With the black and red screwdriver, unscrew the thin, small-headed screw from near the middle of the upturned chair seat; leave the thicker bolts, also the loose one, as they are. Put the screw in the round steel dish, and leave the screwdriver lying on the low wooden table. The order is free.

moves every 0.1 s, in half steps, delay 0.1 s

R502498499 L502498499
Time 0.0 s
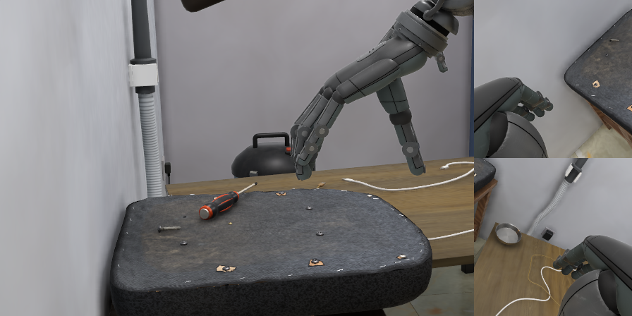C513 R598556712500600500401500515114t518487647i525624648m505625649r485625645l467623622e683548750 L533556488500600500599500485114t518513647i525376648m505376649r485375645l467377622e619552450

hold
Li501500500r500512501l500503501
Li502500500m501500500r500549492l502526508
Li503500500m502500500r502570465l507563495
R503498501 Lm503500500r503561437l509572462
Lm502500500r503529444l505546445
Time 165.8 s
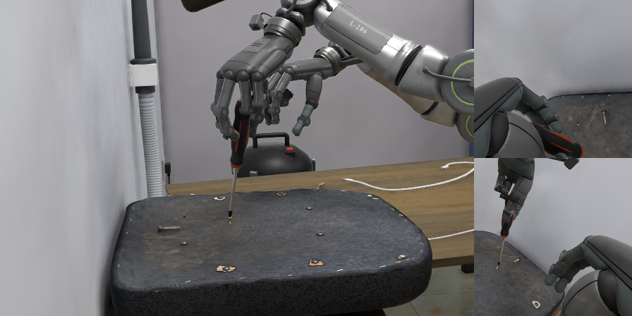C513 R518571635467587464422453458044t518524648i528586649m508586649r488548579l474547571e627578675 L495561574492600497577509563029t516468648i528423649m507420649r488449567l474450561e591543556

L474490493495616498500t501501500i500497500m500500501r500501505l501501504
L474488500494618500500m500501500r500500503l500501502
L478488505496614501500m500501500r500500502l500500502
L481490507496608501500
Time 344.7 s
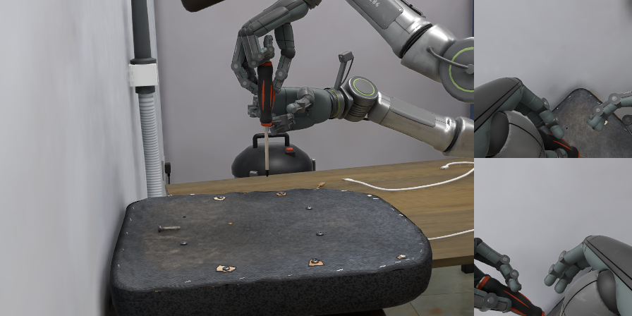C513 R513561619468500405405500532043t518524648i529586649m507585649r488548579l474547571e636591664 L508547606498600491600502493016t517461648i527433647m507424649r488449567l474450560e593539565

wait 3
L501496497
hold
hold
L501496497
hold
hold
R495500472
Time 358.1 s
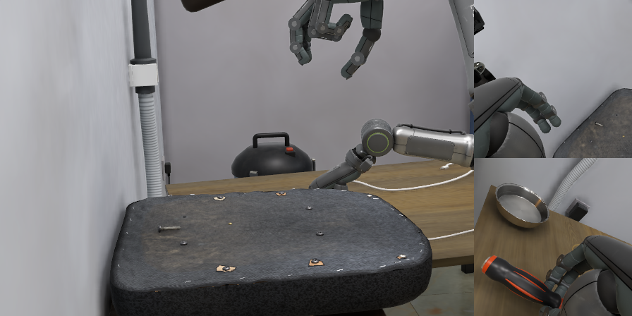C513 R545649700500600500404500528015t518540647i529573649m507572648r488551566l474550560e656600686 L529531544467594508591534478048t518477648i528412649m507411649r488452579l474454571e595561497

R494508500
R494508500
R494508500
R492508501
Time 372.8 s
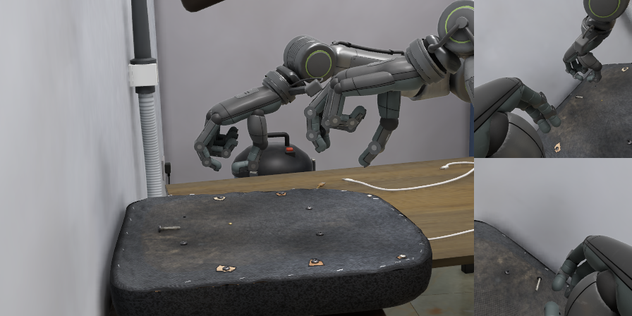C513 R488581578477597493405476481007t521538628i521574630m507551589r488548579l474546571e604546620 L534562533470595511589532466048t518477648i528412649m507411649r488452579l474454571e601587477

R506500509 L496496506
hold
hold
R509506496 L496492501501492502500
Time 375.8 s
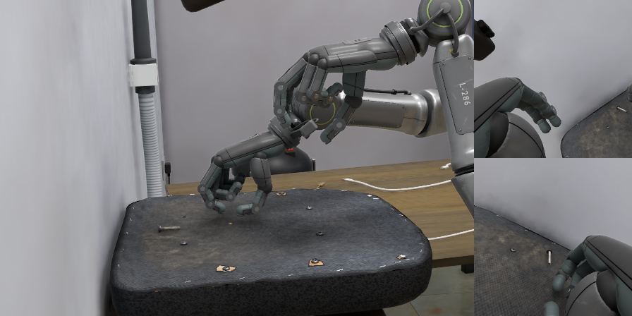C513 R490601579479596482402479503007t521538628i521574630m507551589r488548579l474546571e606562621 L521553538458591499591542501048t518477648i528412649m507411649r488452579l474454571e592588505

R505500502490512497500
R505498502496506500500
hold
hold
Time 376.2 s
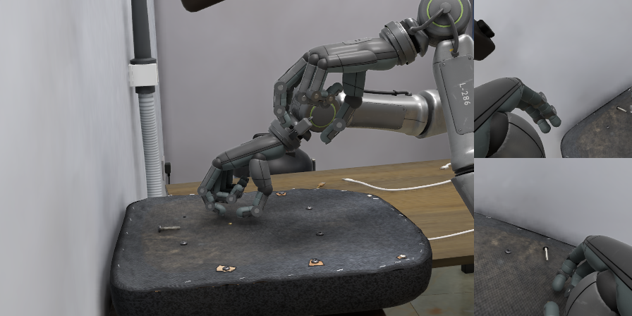C513 R490602579480595477402482512007t521538628i521574630m507551589r488548579l474546571e606562621 L521553538458591499591542501048t518477648i528412649m507411649r488452579l474454571e592588505

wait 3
R505500502
R505504502
R505506502
R507508501
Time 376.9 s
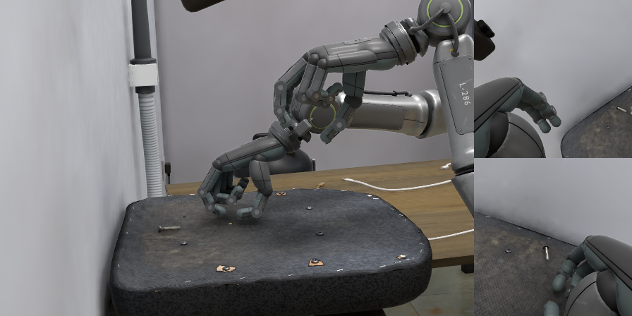C513 R490603579480595477402482512007t521538628i521574630m507551589r488548579l474546571e606562621 L521553538458591499591542501048t518477648i528412649m507411649r488452579l474454571e592588505

R508510503
R506510504
R505510502
R505510502
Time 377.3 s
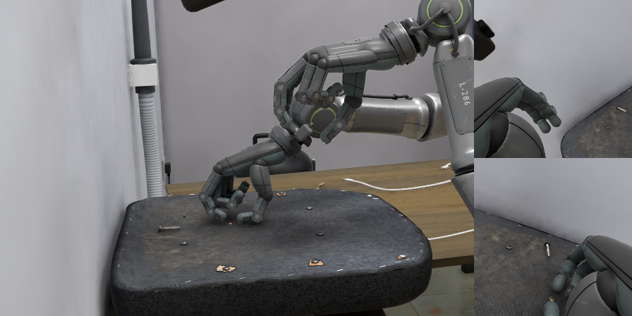C513 R490605579480595477402482512007t521538628i521574630m507551589r488548579l474546571e607563621 L521553538458591499591542501048t518477648i528412649m507411649r488452579l474454571e592588505

R505496502
Rt500499501
hold
hold
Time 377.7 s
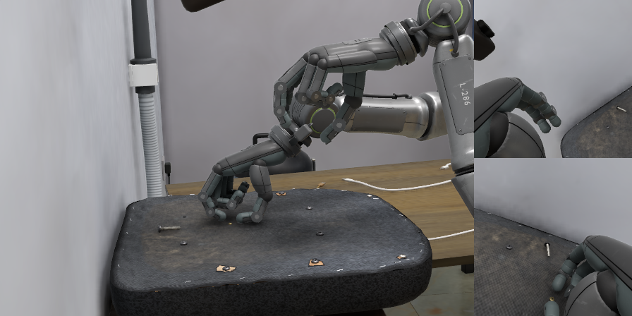C513 R490605579480595477402483512006t521538628i521574630m507551589r488548579l474546571e606562621 L521553538458591499591542501048t518477648i528412649m507411649r488452579l474454571e592588505

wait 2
Rt500503500i500496500
Rt500505500i500495500
Ri500495500
Rt500503500i501495500
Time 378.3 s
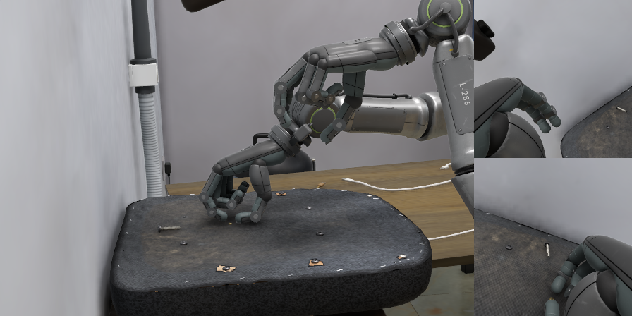C513 R490605579480595477402482512002t521541628i521570630m507551588r488548579l474546571e606563621 L521553538458591499591542501048t518477648i528412649m507411649r488452579l474454571e592588505

Rt500503500i501495500
Ri501494500
Rt500503500i500494500
R505498502t500504500
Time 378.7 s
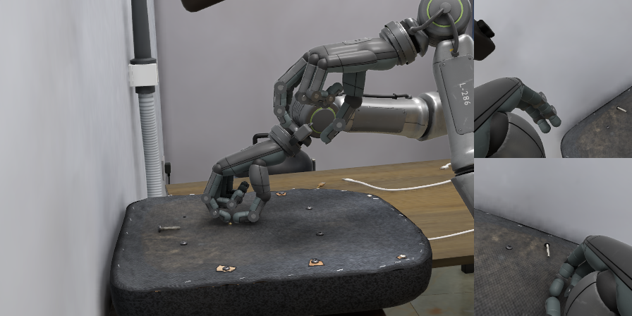C513 R490605579480595477402482512000t521544628i522564630m507551588r488548579l474546571e606563621 L521553538458591499591542501048t518477648i528412649m507411649r488452579l474454571e592588505

Rt500504500
R505500502t500504500i500499499
R505500502t500501499i501497498r500500499
R505502502t500502498i501496498m500500497r500500497l501501498
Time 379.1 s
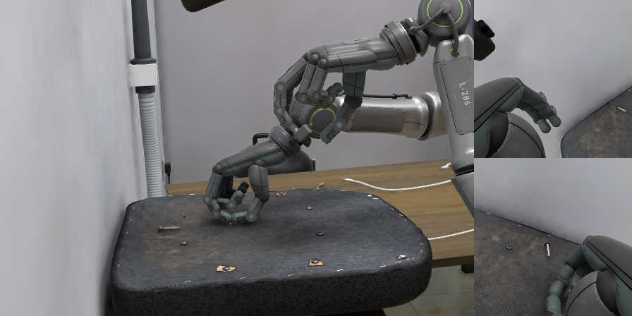C513 R490605579480595477402482512000t521548629i522563630m507551588r488548579l474546571e606562621 L521553538458591499591542501048t518477648i528412649m507411649r488452579l474454571e592588505

Rt500502498i501495498m500500496r500500496l501500497
Rt501503498i501495497l501501497
Rm500500496r500500496l501500497
Rm500500496l501501497
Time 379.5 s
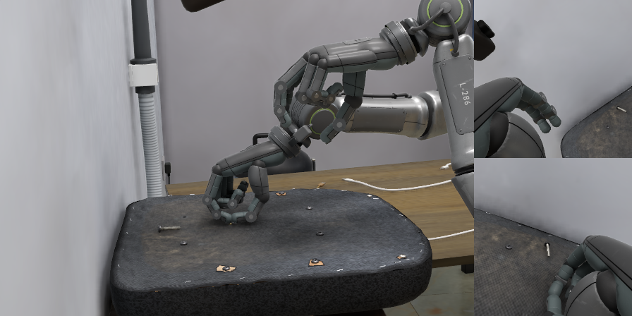C513 R489605579480595477402482512000t521548627i523561630m507551585r488548575l475547568e606562620 L521553538458591499591542501048t518477648i528412649m507411649r488452579l474454571e592588505

R507500501m500500496r500500497
Rt500503499m500500496r500501497l500500497
Rm500500497r500501497l500500497
Rm500501497
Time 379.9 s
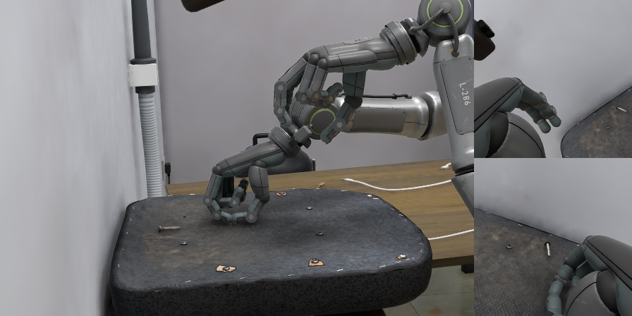C513 R489605579480595477402482512000t521548627i523561629m507552579r489548571l475547565e606562620 L521553538458591499591542501048t518477648i528412649m507411649r488452579l474454571e592588505

Rr499501498l500501498
hold
Rm500501499r499502499l500501499
hold
R505498502r500501499
R505494502
R505490502
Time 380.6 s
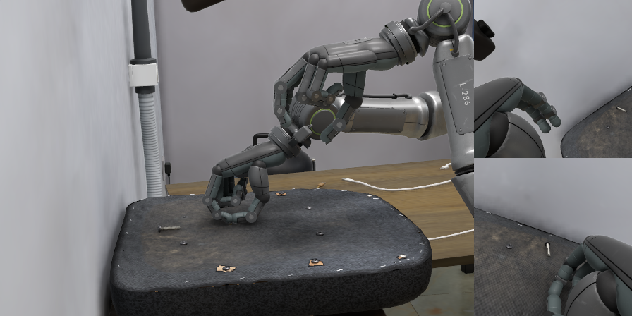C513 R489605579480595477402482512000t521548627i523561629m507553577r488550569l474549562e606562620 L521553538458591499591542501048t518477648i528412649m507411649r488452579l474454571e592588505

R505484502
R506478504i500497499
R508476503
R508476503
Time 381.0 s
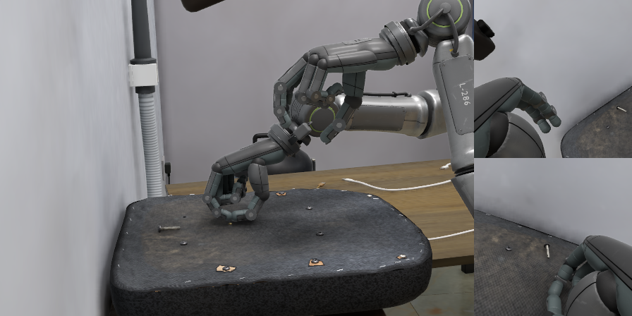C513 R489604579480595477402482512000t521547627i523561629m507553577r488550568l474549562e606561620 L521553538458591499591542501048t518477648i528412649m507411649r488452579l474454571e592588505

R505476502
R505474502i501496498
R505474502t500502500i500498499
R505474502m500499502r500500501l500500502
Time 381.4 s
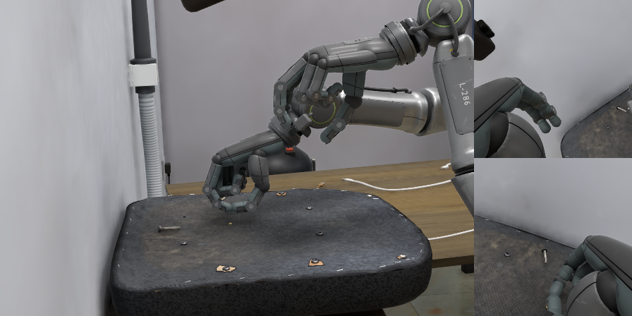C513 R490600579480595477402482512000t521547628i523561630m508553577r488550568l474549562e606561621 L521553538458591499591542501048t518477648i528412649m507411649r488452579l474454571e592588505

R505476502t500501499m500499503r500499502
R505480502m500499503r500499503l501499503
R505488502m500500502
Rm500500502
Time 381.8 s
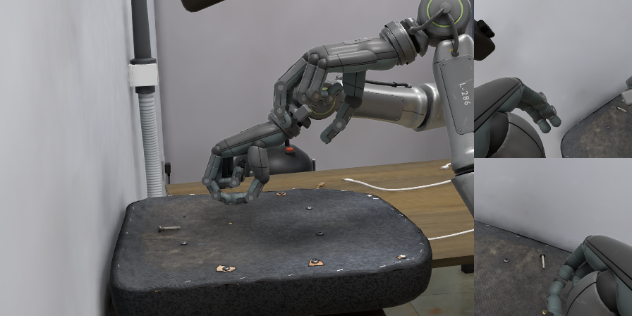C513 R490596579480595477402482512000t520547628i523561630m508552579r488549570l474548564e606560621 L521553538458591499591542501048t518477648i528412649m507411649r488452579l474454571e592588505

R505496502
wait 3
Li500499500
Lt500504501i499494501m500506498
Lt500515502i497483502m499523485
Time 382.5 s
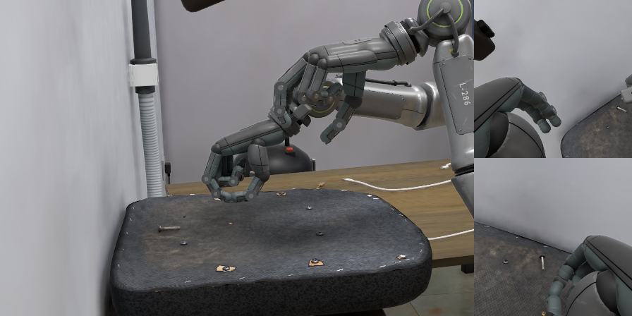C513 R490596579480595477402482512000t520547628i523561630m508552581r488549571l475548565e606559621 L521553538458591499591542501048t518477648i528411649m507411649r488452579l474454571e592588505

Lt500526501i494476501m499532465
Lt501530498i494473498m500530447
Lt500522497i493482497m501516460
Li495489497m501502479
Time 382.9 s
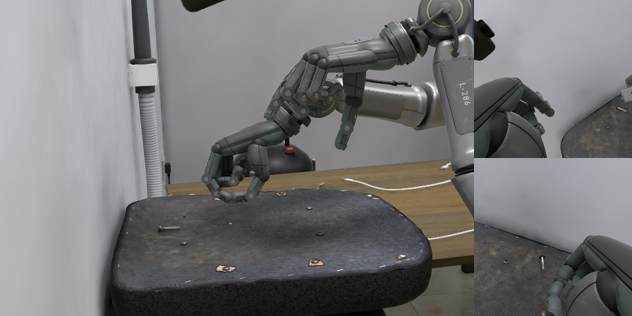C513 R490596579480595477402482512000t520547628i523561630m508552581r488549571l475548565e606559621 L521553538458591499591542501073t518506648i522383650m507447604r488452579l474454571e592588505

Lt500504499m500500491
hold
R507496506500498500500r500500501 Lt500494501i500501500m500501497
R515490522502492499500t500499500i500502499m500500502r500499502l500500502 Lt500490501i500505501
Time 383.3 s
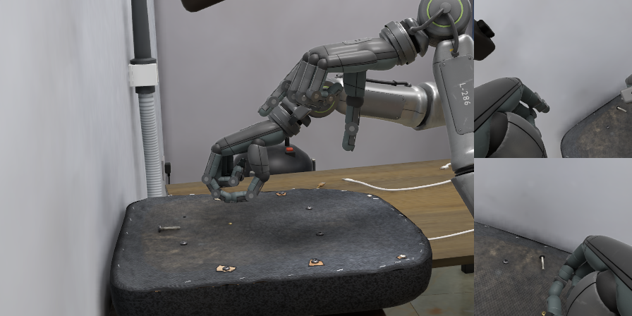C513 R490596579480595477402482512000t520547628i523561630m508552581r488549572l475548565e606559621 L521553538458591499591542501083t518513647i518376648m507448589r488452579l474454571e592588505

R525482542505486496500t500494500i499508500m500500505r500500502l500499504 Lt500488501i500508501
R538472567507476495500t500491501i498512500m500500506r500501504l500499505 Lt500489500i500507500
R547464585509468494500t500492500i498511500m500500506r500501504l501499503 L501498504t500489500i500506499
R554462597510464494500i499506500m500500503r500500502l501500502 L493508514499506496500t500489500
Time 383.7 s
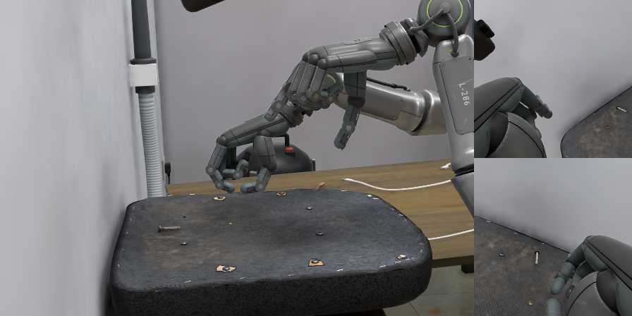C513 R494593586484596478401484503003t520540628i521570630m508552586r488549575l474547569e606567626 L521553538458591499591542501062t518498648i518388651m507448589r488452579l474454571e592588505

R556464601512462493500r500499502 L481522527496512491500t500490497i500505499
R556470602512462493500l500500501 L466540544496518484500t500490490i500507500
R555476605512464493500 L455552555494524481500t501489484i500510496
R554486608512464493500r500499501 L448558564495528478500t501491483i500511490
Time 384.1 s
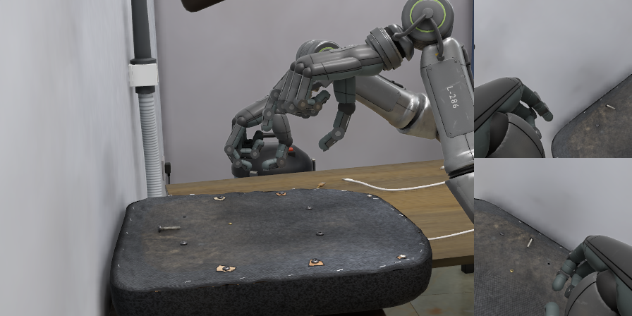C513 R503587604491598482403488480008t520537628i521574630m508552588r488549578l475546571e606575640 L517558543464593501593536494044t518484642i518396649m507448589r488452579l474454571e591589507

R554492608512464493500 L446560565495528478500t501494489i500510485
R554500608511466496500 L447560567495528478500t501494495i501509484
R554506608511466496500 L447562567495528478500t501492499i502509490
R554512608512468497500 L448560568495530478500t501490499i502509495
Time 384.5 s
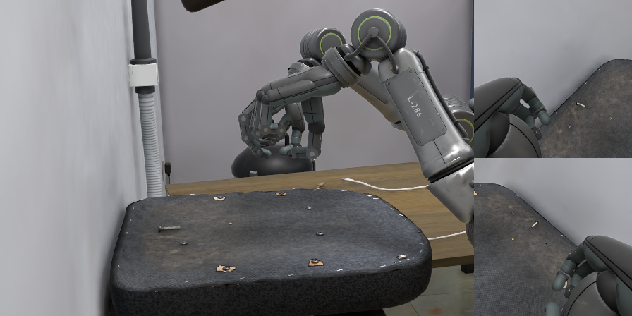C513 R513587622496599488409492460008t520537628i521574630m508552588r488548578l474546571e606579655 L508570554478598502595522477028t520475628i519411632m507448589r488452579l474454571e590587514

R552514608512468497500 L447562567494528479500t500493500i501510499
R552516608510468498500 L447562567494528479500t500497500i501510500
R551516606510470498500 L449566566494526481500t500498500i500505500
R546516593510472498500 L452568562496522484500t501495500i501505500
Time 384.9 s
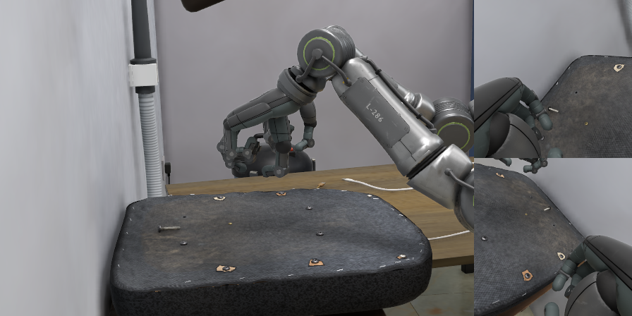C513 R522590641499600495418496443008t520537628i521574630m508552588r488548578l474546571e610583670 L499581566493600501591507460014t520467628i521422630m507448589r488452579l474454571e587581524

R538512578507478497500 L458572556497516488500t500503499i500502499
R529508557506482498500 L467568546500510494500t500499498i501507497m500500497r500499498l501499498
R520504539504488499500 L476562536t500501500i500502500m500499500r500499500l501500500
R513502523 L484546524t500497501m500500501r500500501l500500501
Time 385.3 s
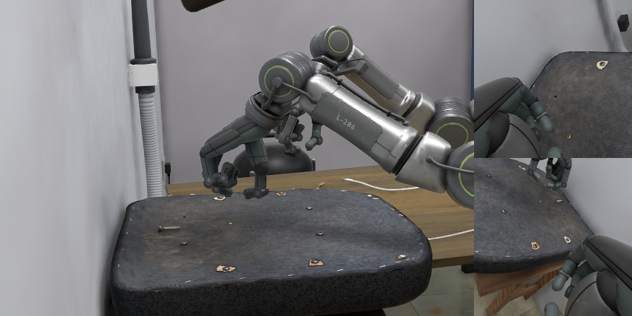C513 R528592654500600499426499433008t520537628i521574630m508552588r488548578l474546571e613585681 L492594575501600500587499451010t520466627i521427628m507449587r488452578l475453570e585574532

L489532515t501497501m500500502r500500501
L495516509t500498499i500503499m500500501l500500501
L499506503t501494497i501508497m500500497r500500496l501499497
Lt500499500i500501500m500499500r500501500l501500500
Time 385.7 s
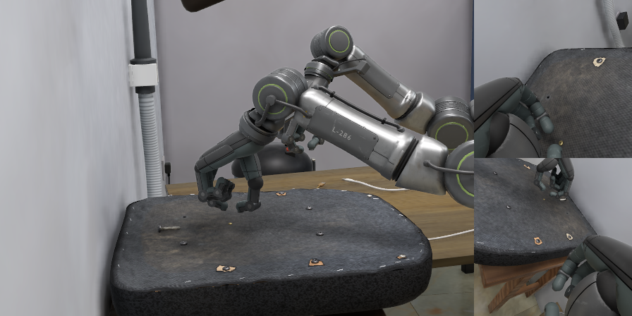C513 R529592656500600500427500432008t520537628i521574630m508552588r488548578l474546571e614585683 L490599578501600500587499451007t521463627i521428629m507449588r488452579l474454571e586574535

Lt500498500i500501500r500501500
Lt499501502i499496502m500500502r500500502
Lm500500501
Lt500501501
Li500499500
L503496497
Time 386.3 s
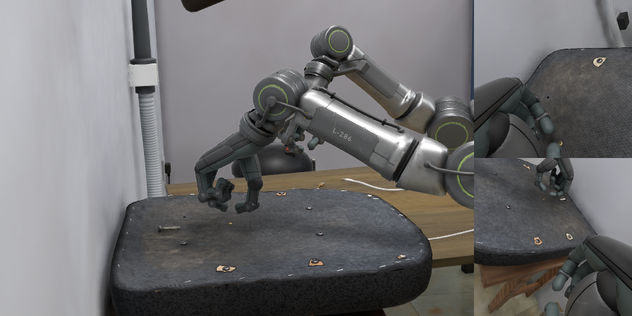C513 R529592656500600500427500432008t520537628i521574630m508552588r488548578l474546571e614585683 L490600578500600500587500451006t521461628i521427630m507448588r488452579l475454571e586574535

hold
hold
R502498499
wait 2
R497502499491500510500 L500504500
R493506499480500521500 L499510498
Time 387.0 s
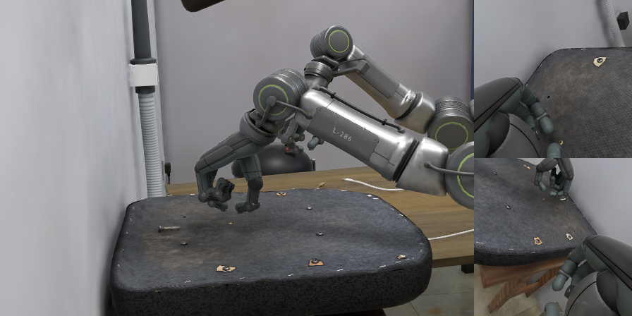C513 R529592656500600500427500432008t520537628i521574630m508552588r488548578l474546571e614585683 L490599578500600500587500451006t521461628i521427630m507448589r488452579l475454571e586574535

R489510500470500532500 L498516501
R487512501464500538500 L498516501
R489510500464500538500 L500514500
R491508499470500532500 L500508500
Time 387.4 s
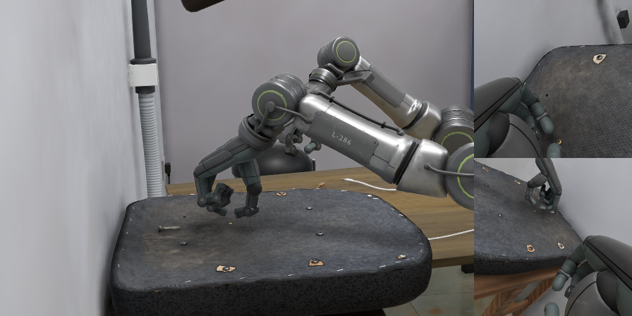C513 R526594655485598485429479433008t520537628i521574630m508552588r488548578l474546571e620593688 L489602578500600500587500451006t521461628i521427630m507448589r488452579l475454571e586575535

R495504498480500521500 L502504499
hold
hold
hold
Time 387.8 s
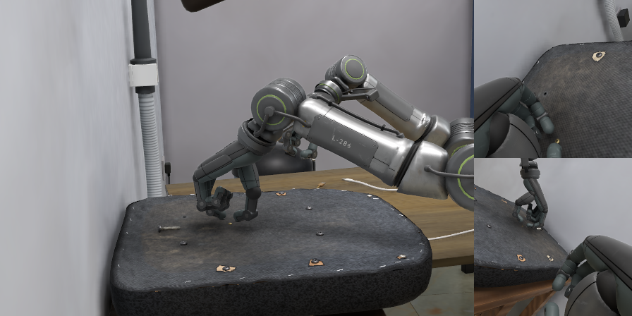C513 R524595655471592472433460437008t520537628i521574630m508552588r488548578l474546571e626600692 L489603578500600500587500451006t521461628i521427630m507448589r488452579l475454571e586575536

L502498499
L502502499
L502504499
L502508499
L502508499
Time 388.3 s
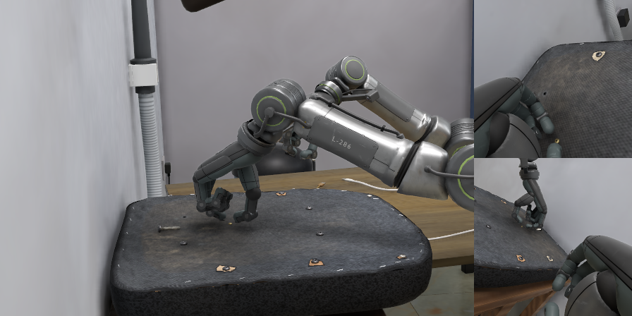C513 R524595655470591472433459437008t520537628i521574630m508552588r488548578l474546571e626600692 L489604578500600500587500451006t521461628i521427630m507448589r488452579l475454571e586575536

L504508499
L504508499
L504508499
L502498499
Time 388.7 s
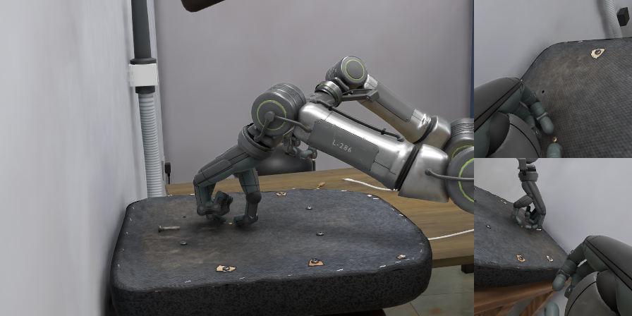C513 R524595655470591472433459437008t520537628i521574630m508552588r488548578l474546571e626600692 L489605578500600500587500451006t521461628i521427629m507448589r488452579l475454571e586576536

hold
hold
hold
hold
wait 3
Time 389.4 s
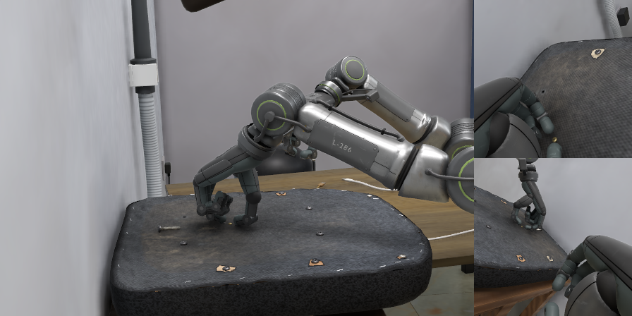C513 R524595655470591472433459437008t520537628i521574630m508552588r488548578l474546571e626600692 L489605578500600500587500451006t521461628i521427630m507448588r488452579l475454571e586576536

Li499499501
L504500499
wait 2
L502500499t500499500i500501501
Lt500495500i501504500
Li501505500
Lt500496500i501505500
Lt500497500i500505500
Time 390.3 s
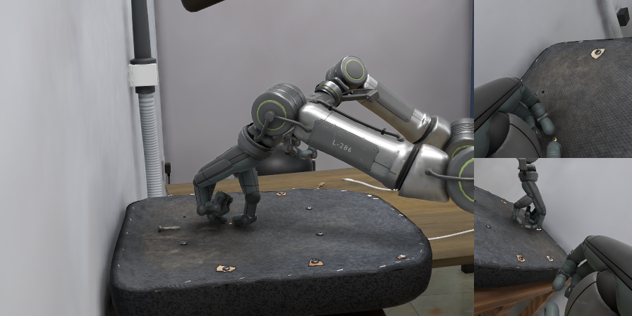C513 R524595655470591472433459437008t520537628i521574630m508552588r488548578l474546571e626600692 L489605578500600500587500451001t521458628i522430630m507448588r488452579l475454571e586576536

Lt500497500i500504501
Li500502500
Lt500496500i500499500
Lt500496500
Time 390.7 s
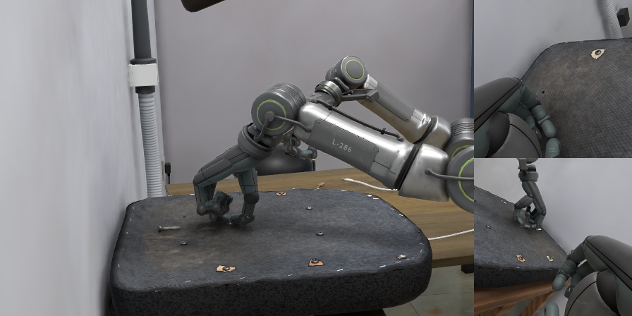C513 R524595655470591472433459437008t520537628i521574630m508552588r488548578l474546571e626600692 L489605578500600500587500451000t521455628i522434630m507448588r488452579l475454571e586576536

Lt500496500
Lt500500498i500503499m500500499r500500499l500500499
Lt501498497i501505498m500500496r500500496l500500497
hold
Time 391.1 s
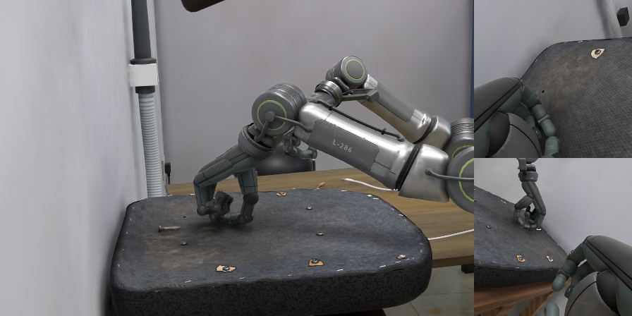C513 R524595655470591472433459437008t520537628i521574630m508552588r488548578l474546571e626600692 L489605578500600500587500451000t521452628i522433630m507448588r488452579l475454571e586576536

Lm500500496r500500496l501500497
Li500503499m500500496r500500497l501499497
Lm500500496r500500497
Lm500500496r500500497l500499497
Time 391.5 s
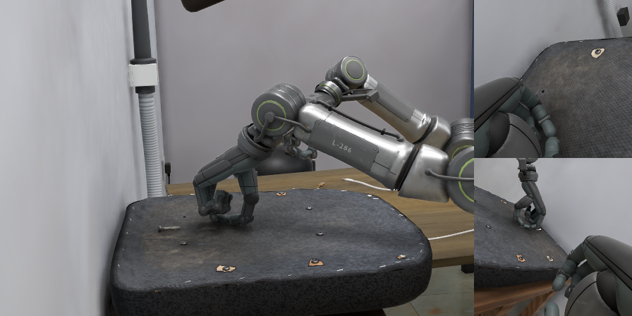C513 R524595655470591472433459437008t520537628i521574630m508552588r488548578l474546571e626600692 L489605578500600500587500451000t521453628i523434629m508448583r488452574l475453567e586576536

Lm500500496r500499497l500500497
hold
Lm500499497r499499498l500499498
hold
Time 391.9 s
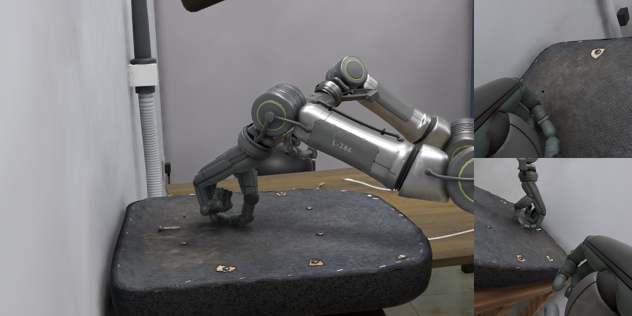C513 R524595655470591472433459437008t520537628i521574630m508552588r488548578l474546571e626600692 L489605578500600500587500451000t521453628i522434629m508448578r489452570l475452564e586576536

Lr499499498
hold
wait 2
L504494499
L504490499
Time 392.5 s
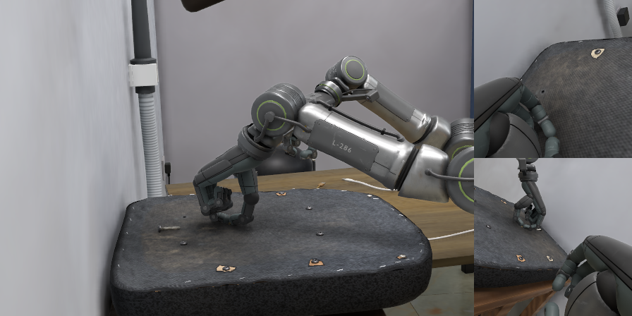C513 R524595655470591472433459437008t520537628i521574630m508552588r488548578l474546571e626600692 L489605578500600500587500451000t521453628i522434629m508447576r488451569l474451562e586576536

L502486499
L502484499r500498499
L502484499t500499500
L502486499
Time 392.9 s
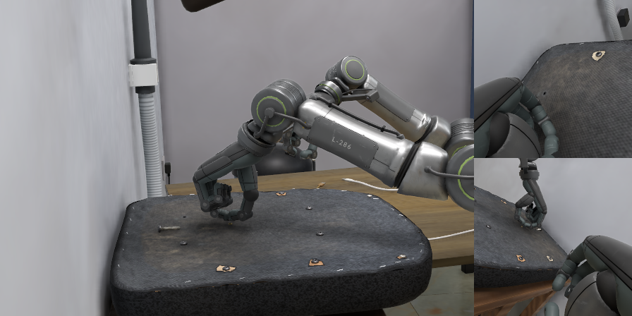C513 R524595655470591472433459437008t520537628i521574630m508552588r488548578l474546571e626600692 L489604578500600500587500451000t521451626i522436629m508447576r488450568l474451562e586576536

hold
L504492499
L504496499i501502499
hold
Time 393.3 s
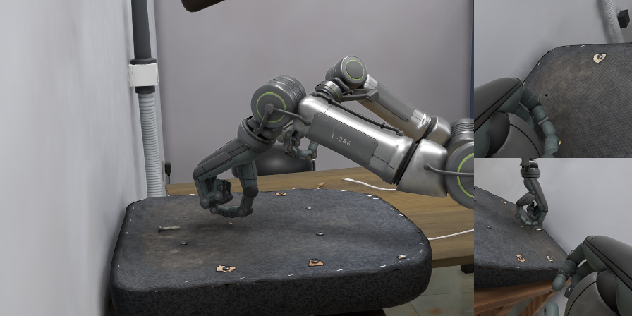C513 R524595655470591472433459437008t520537628i521574630m508552588r488548578l474546571e626600692 L489602578500600500587500451000t521451626i522436629m508447576r488449568l474451562e586575536

Lt500500501i500501500m500500501r500501501
L502500499501500504500t499501501i499500500m500501502r500501502l500500501
L504502499506500509500t499504501i499497500m500501506l501502503
L504506499508500514500t499507501i499494500m500501509r500502508l501502507
L504508499509498518500t500508501i499494501r500500506l500501504
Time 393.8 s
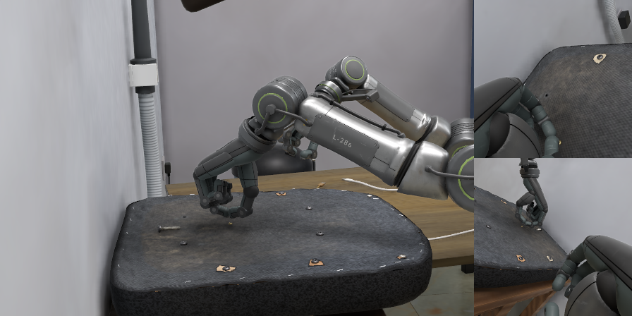C513 R524595655470591472433459437008t520537628i521574630m508552588r488548578l474546571e626600692 L489602578498600501587502451000t521452627i522435629m508448579r488450570l474452563e586576535

L504508499509498516500m500500506r500500505l500500503
L504504500i500498500r500500502l500500502
Lr500501503
Ll501500502
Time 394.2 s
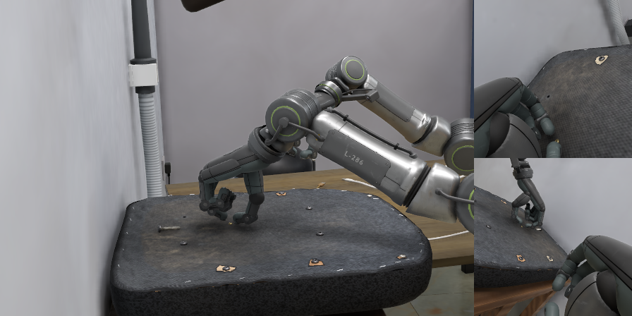C513 R524595655470591472433459437008t520537628i521574630m508552588r488548578l474546571e626600692 L489604578489599506587512452003t521460628i521429630m508449587r488451576l474453569e589585532

hold
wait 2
L502500499
L502502499
L502504499
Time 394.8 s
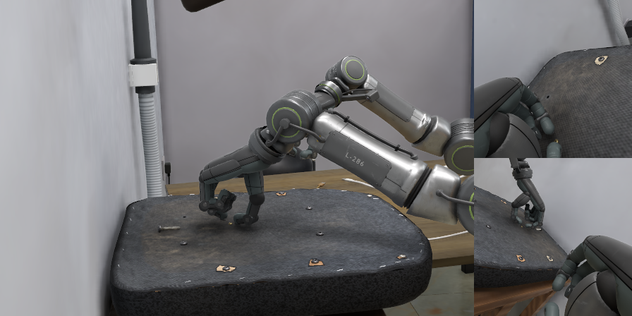C513 R524595655470591472433459437008t520537628i521574630m508552588r488548578l474546571e626600692 L489604578489599506587512452004t521460628i522428630m508448588r488452578l475453570e589585532

hold
L502502499
hold
L502502499
hold
L502504499
L502498499
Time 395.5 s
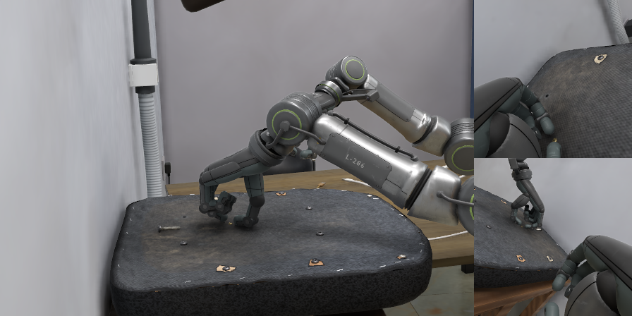C513 R524595655470591472433459437008t520537628i521574630m508552588r488548578l474546571e626600692 L489605578489599506587512452004t521460628i522428630m508448588r488452578l475453570e589586532

hold
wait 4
L500496500497500493500
L500496500492502486500
L498496501490502480500
